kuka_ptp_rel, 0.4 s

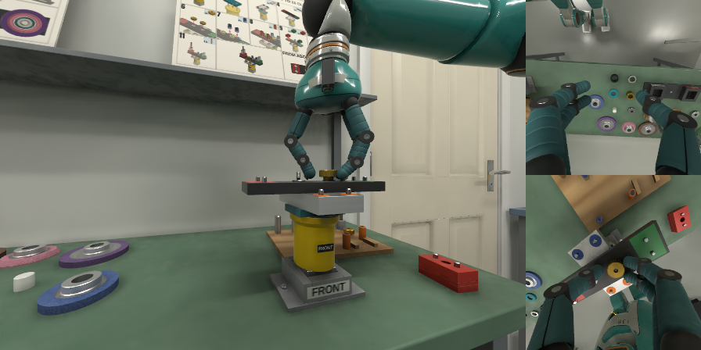R joints 112 78 -61 122 111 -99 -162, 401 -195 168, 1 1 -100, -57 -82 -1, 28, tips 0 -23 145, 12 22 147, -12 22 146. L joints 144 90 -82 131 129 -96 -19, 320 210 233, 0 -1 -100, 4 100 -1, 64, tips 0 41 145, 12 -40 147, -12 -40 147. Torso joints 408. Base. Head -18 0. Camera 185 -28 160, 95 -31 0, -31 -95 0

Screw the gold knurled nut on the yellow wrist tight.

R: PTP_REL {A1 0.03, A2 -0.08, A3 -0.07, A4 0.00, A5 -0.05, A6 0.05, A7 0.05}
R: GRIP(19.4)
R: SET_thumb({thumb_x 0.0, thumb_y 3.8, thumb_z -0.1})
R: SET_index({index_x 0.0, index_y -5.9, index_z -1.1})
R: SET_middle({middle_x 0.0, middle_y -3.5, middle_z 0.1})
